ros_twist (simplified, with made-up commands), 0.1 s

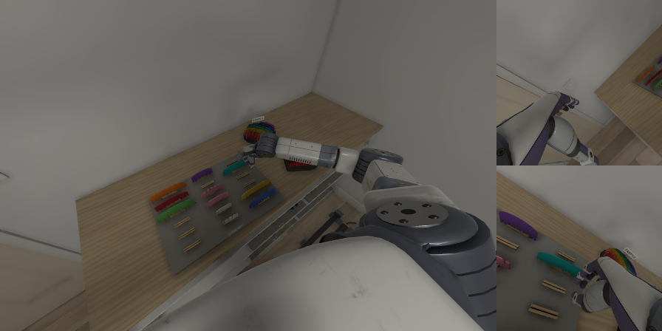R 564 -262 89, -4 3 -100, 100 0 -4, 14, tips 15 37 124, 21 66 125, 4 66 126, -10 41 67, -21 38 63. L 358 513 489, 0 0 -100, -100 0 0, 96, tips 15 12 123, 21 -106 124, 4 -106 125, -13 -107 122, -28 -104 102. Base. Head -26 50. Camera 119 -34 686, 57 -28 -77, -44 -90 0

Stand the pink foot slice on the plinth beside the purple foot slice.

right_twist: {linear: {x: -0.037, y: 0.284, z: -0.002}, angular: {x: -0.05, y: -0.08, z: 0.21}}
right_gripper: {position: 0.013}
right_thumb: {thumb_x: 0.000, thumb_y: 0.000, thumb_z: 0.000}
right_index: {index_x: 0.000, index_y: 0.000, index_z: 0.000}
right_middle: {middle_x: 0.000, middle_y: 0.000, middle_z: 0.000}
right_ring: {ring_x: 0.000, ring_y: 0.000, ring_z: 0.000}
right_little: {little_x: 0.000, little_y: 0.000, little_z: 0.000}
left_twist: {linear: {x: 0.000, y: 0.000, z: 0.000}, angular: {x: 0.00, y: 0.00, z: 0.00}}
left_gripper: {position: 0.096}
left_thumb: {thumb_x: 0.000, thumb_y: 0.000, thumb_z: 0.000}
left_index: {index_x: 0.000, index_y: 0.000, index_z: 0.000}
left_middle: {middle_x: 0.000, middle_y: 0.000, middle_z: 0.000}
left_ring: {ring_x: 0.000, ring_y: 0.000, ring_z: 0.000}
left_little: {little_x: 0.000, little_y: 0.000, little_z: 0.000}
cmd_vel: {linear: {x: 0.000, y: 0.000}, angular: {z: 0.00}}
head: {pan: 0.00, tilt: 0.00}
